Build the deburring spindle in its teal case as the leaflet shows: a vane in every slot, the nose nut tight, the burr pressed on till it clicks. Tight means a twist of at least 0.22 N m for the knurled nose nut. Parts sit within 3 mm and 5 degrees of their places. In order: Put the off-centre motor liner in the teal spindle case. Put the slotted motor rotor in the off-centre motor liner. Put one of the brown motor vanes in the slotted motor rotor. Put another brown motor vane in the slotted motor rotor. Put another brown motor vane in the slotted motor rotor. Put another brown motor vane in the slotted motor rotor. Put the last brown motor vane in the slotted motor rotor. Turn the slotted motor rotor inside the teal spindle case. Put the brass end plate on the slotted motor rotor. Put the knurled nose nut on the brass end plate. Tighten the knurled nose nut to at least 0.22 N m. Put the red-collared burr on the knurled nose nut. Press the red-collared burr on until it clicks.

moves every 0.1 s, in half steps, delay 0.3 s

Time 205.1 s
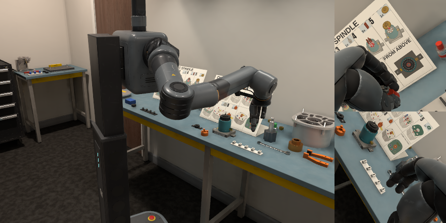C520 R586603493500600500534500594071t517503624i527590625m506590624r487540566e503557426 L508610686510599509435513425006t517465623i524444624m506441625r486458556e402580632

L576500397498506499500
L577498400e578532510
L577500400497506500500
L575500399
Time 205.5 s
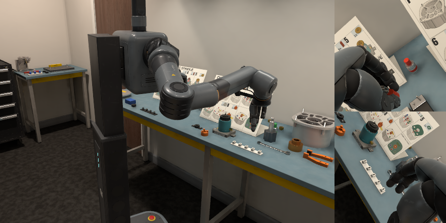C520 R586602493500600500534500594071t517503624i527590625m506590624r487540566e503557426 L525610664510599508433513427006t517465623i524444624m506441625r486457556e413587634

L575500399500506500500
L578500398500506500500
L578500398498506499500
L575498399e598512471
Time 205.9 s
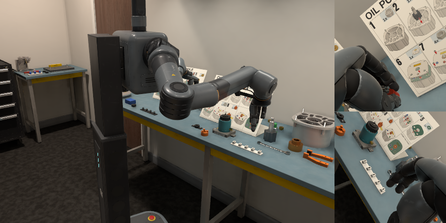C520 R586602493500600500534500594071t517503624i527590625m506590624r487540566e503557426 L542610642510599507430512429006t518465623i524444624m506442624r486457556e432594635

L575500399498504499500e598506468
L577500400497504500500e596502460
L577500400497504500500e595498451
L574502401498504499500e587492448
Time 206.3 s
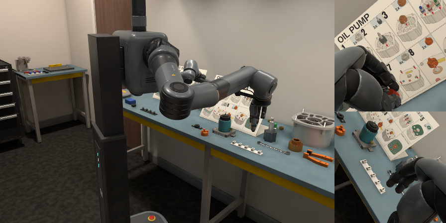C520 R586602493500600500534500594071t517503624i527590625m506590624r487540566e503557426 L558610620511599507428513432006t518465623i524444624m506442624r486457556e453599630

L564516411e574484467
L552530429500504500500e561474493
L529536462e533480506
L510532490e504494505
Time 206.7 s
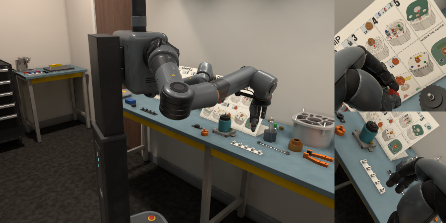C520 R586603493500600500534500594071t517503624i527590625m506590624r487540566e503557426 L575611599511599505426512434006t518465623i524444624m506442624r486457556e474598620

L499522502e493502503
hold
hold
hold
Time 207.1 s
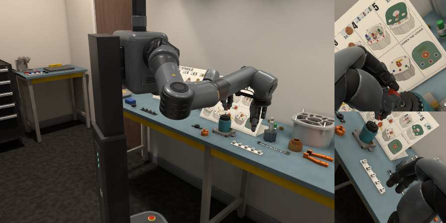C520 R586603493500600500534500594071t517503624i527590625m506590624r487540566e503557426 L581618592510599506425511435006t518465623i524444624m506442624r486457556e482595619

hold
L500504503
L500508503500500503500
L500510503502500504500
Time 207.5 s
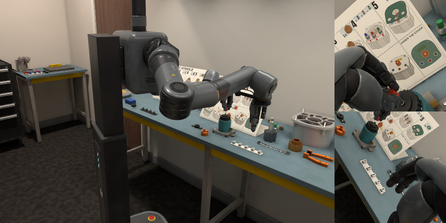C520 R586603493500600500534500594071t517503624i527590625m506590624r487540566e503557426 L581618592511599505425512435006t518465623i524444624m506442624r486457556e481595619

L500510503502500504500
L500510503
L500508500
L500506500
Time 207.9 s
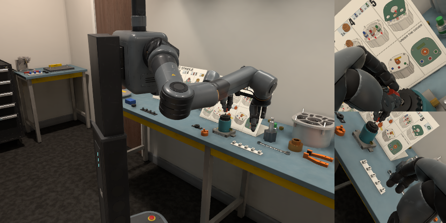C520 R586602493500600500534500594071t517503624i527590625m506590624r487540566e503557426 L581620592509599506425511435006t518465623i524444624m506442624r486457556e482595619

L500506503
L500506503
L499508502t503466483i499517492
L500510500
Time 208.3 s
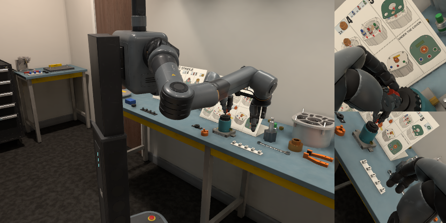C520 R586602493500600500534500594071t517503624i527590625m506590624r487540566e503557426 L581621592508599506425510435006t518465623i524444624m506442624r486457556e482595619

L500510500
hold
hold
hold
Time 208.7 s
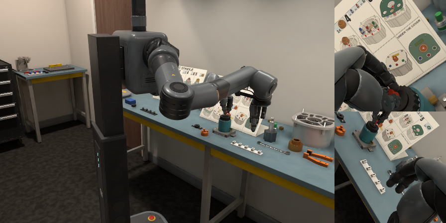C520 R586603493500600500534500594071t517503624i527590625m506590624r487540566e503557426 L581623592508599506425510435006t518465623i524444624m506442624r486457556e481595619

L499502502
L500506503
L502510501
L500512500
L499516502
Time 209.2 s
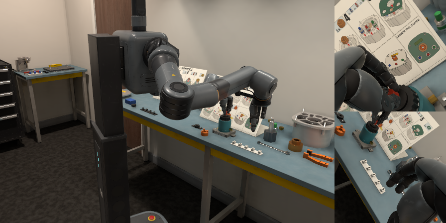C520 R586603493500600500534500594071t517503624i527590625m506590624r487540566e503557426 L581624592508599506425510435006t517465623i524445624m506442624r486457556e481595619

L499520502
L500524503i499515494m500519490
L499526504
L497526505t502468484i499508496m500522488
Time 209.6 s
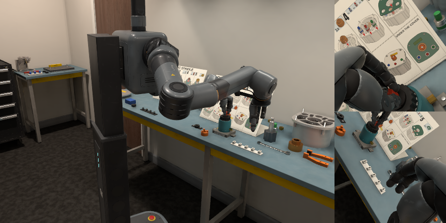C520 R586602493501600500534500594071t517503624i527590625m506590624r487540566e503557426 L581624592509599506425511435005t518465623i524446623m506442624r486457556e481596618

L498530506
L498534506500498503500t504468484i499512494m500520490
L500540507
L505504503500500500500
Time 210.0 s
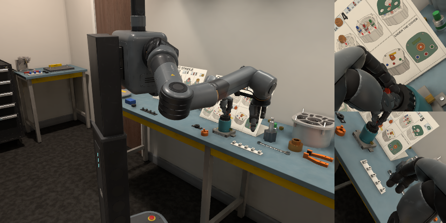C520 R586602493501600500534500594071t517503624i527590625m506590624r487540566e503557426 L581625592510599506425511435002t518463622i524449622m506440625r486457556e481596618

hold
Li500505498
hold
hold
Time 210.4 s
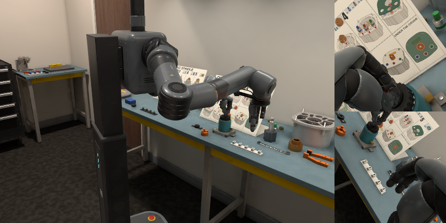C520 R586602493501600500534500594071t517503624i527590625m506590624r487540566e503557426 L581625591510599506425512435000t517461621i523456619m506437626r486457556e480596618

hold
R503502502 L503502502
hold
hold
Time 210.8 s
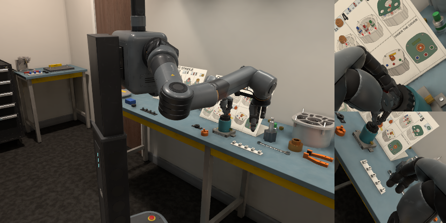C520 R586602493501600500534500594071t517503624i527590625m506590624r487540566e503557426 L581625591510599507425512435000t517461622i523456620m506438626r486457556e480596618

hold
hold
Lt502484493i500502498m500512495
Lt500501500i500499500m500501500
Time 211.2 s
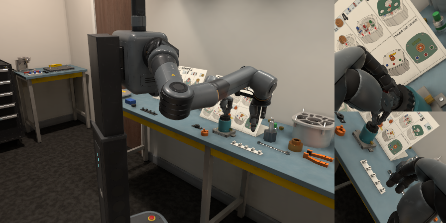C520 R586602493500600500534500594071t517503624i527590625m506590624r487540566e503557426 L581625591510599507425512435000t517461622i523456620m506437626r486457556e481596618

Lt499502500i500498501m500499500
Lt499503500i500496501m500499500
Lt499504499i501494501m500498499
Lt499504499i501493501m500498499
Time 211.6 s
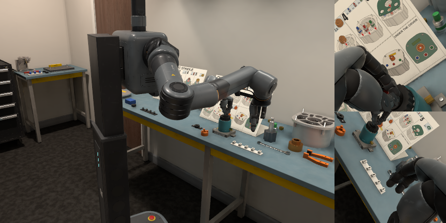C520 R586602493500600500534500594071t517503624i527590625m506590624r487540566e503557426 L581625591510599507425512435000t517463622i523457619m506437626r486457556e481596618

Lt499510500i502482503m500494499r500502504
Lt500511502i502478504m500497499r500503506
Lm500499499r500503507
Lt501502502i501493502r500501506
